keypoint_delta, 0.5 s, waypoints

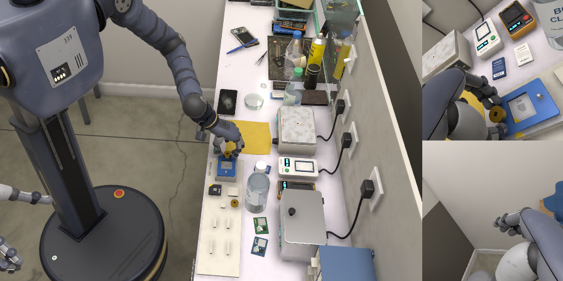R -290 597 351, 83 54 -13, -13 -3 -99, 96, tips 15 -12 123, 21 106 124, 4 106 125, -13 107 122, -28 104 102. L 59 1037 894, -1 100 -1, -100 -1 -1, 27, tips 15 -26 124, 24 -67 125, 7 -68 125, -10 -40 66, -22 -39 60. Base. Camera 1097, 0 74 68, 100 -1 0

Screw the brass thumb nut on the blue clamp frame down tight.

R500500500 L500500497517501474484500532t500500500i500500500r500500500l500499499 B500500499
